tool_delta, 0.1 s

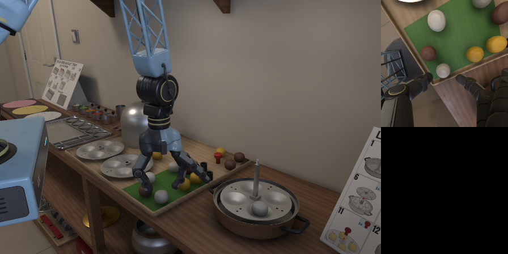R -87 439 749, 0 100 0, 97 0 26, 53, tips 0 -39 176, 30 125 157, 0 37 178, -30 124 157. Camera 1328, 0 34 94, 100 1 0

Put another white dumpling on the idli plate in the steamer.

R502499501500501499501t500500500i500499500m500500500r500500500
